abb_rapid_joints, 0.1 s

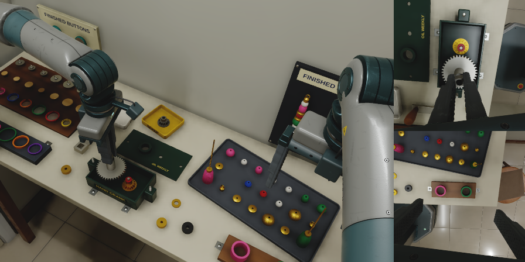R joints 143 58 -115 86 -64 113 -153, 523 -475 292, 0 0 -100, 0 -100 0, 128. L joints 108 14 -87 107 109 -91 24, 483 -31 108, 0 0 -100, -94 -34 0, 14. Torso joints 560. Camera 136 -456 822, 57 32 -76, 55 -83 7
T_ROB_R: MoveAbsJ [143.0,57.6,-114.9,85.7,-64.4,112.9,-152.8], vmax, fine, tool0;
T_ROB_R: g_MoveTo 128.0;
T_ROB_L: MoveAbsJ [108.5,13.7,-87.5,107.0,109.1,-91.2,23.5], vmax, fine, tool0;
T_ROB_L: g_MoveTo 14.2;
Set_torso [559.5];

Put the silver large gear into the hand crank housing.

T_ROB_R: MoveAbsJ [143.1,57.7,-114.9,85.8,-64.3,112.9,-152.8], vmax, fine, tool0;
T_ROB_L: MoveAbsJ [108.8,13.7,-90.1,107.8,108.8,-88.6,37.8], vmax, fine, tool0;
T_ROB_L: g_MoveTo 0.0;
